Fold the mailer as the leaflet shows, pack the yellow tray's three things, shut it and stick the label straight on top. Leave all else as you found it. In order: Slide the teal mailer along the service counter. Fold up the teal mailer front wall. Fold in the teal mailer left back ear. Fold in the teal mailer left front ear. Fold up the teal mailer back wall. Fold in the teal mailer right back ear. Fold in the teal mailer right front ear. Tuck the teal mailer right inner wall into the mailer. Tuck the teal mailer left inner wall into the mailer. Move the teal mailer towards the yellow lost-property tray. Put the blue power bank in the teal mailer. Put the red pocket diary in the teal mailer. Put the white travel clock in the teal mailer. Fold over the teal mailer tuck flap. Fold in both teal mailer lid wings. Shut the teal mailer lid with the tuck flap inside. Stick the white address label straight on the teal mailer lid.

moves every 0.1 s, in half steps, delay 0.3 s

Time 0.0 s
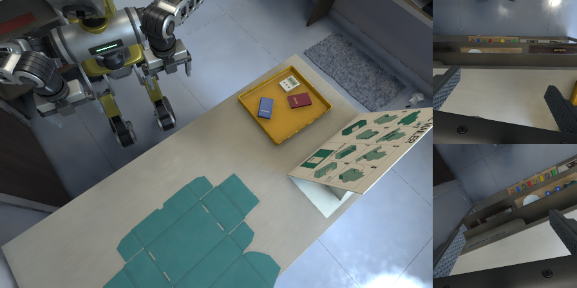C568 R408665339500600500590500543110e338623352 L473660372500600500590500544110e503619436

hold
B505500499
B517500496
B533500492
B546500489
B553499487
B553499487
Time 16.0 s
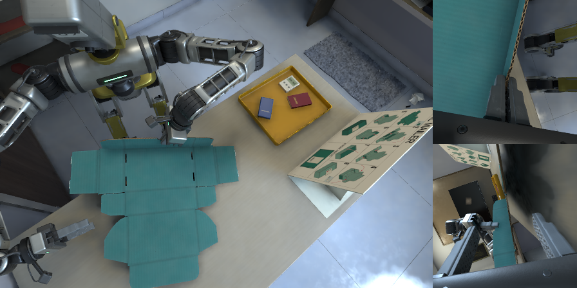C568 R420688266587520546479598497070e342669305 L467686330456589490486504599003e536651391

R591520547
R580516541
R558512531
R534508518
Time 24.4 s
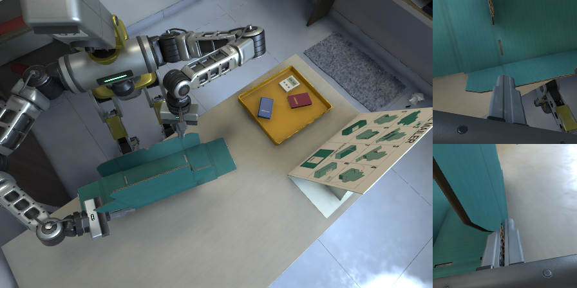C568 R447698279587535536538501408003e343676305 L482689339499596473400500504000e537645400

L539546459
L538510446
L529484435
L508474429e485478452
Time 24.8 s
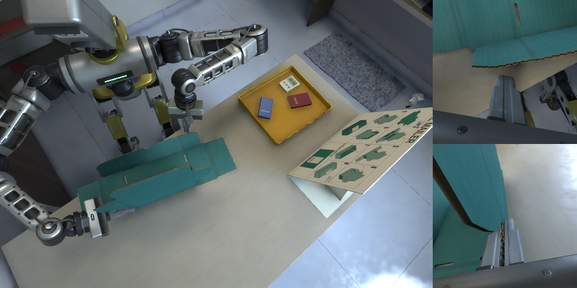C568 R447698279587535536538501408003e343676305 L486702347499596474400500504000e541653408

L482474431e476468439
L459480440
L438490453
L428502475
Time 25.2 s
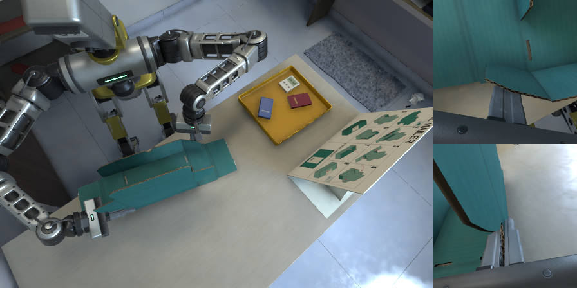C568 R447698279587534536538500407003e343676305 L492702333499597474400500504000e540652402

L425516500
L438522514
L458522517
L477516514
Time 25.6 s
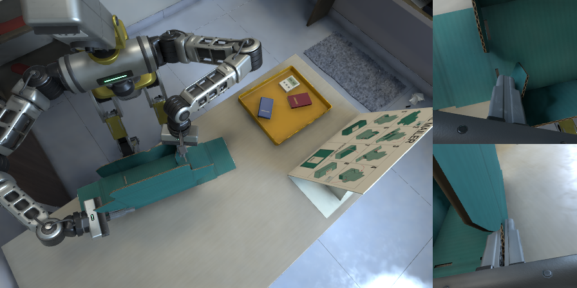C568 R447698279586535536539501408003e343676305 L480699323499597474400500504000e533647387

L490508507
hold
hold
hold
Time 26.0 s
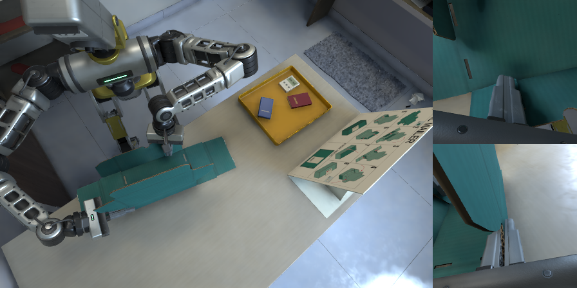C568 R447698279586535536539500408003e343676305 L470703326499596474400500504000e529646382

L500502500
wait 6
L509478484
L523440457500500500540e491478502
R505500489500500500500 L535420441494496500540
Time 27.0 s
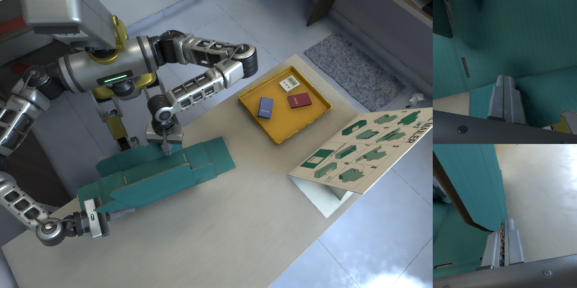C568 R447698279587535536539501408003e343676305 L469704327499596474400500504000e529646382

R513500470502500501500 L542426441482488497540
R518500457502500501500 L550452450463476492540
R519500455502502501500 L557480462441462487533
R519500455501502502500 L561494469427454487500
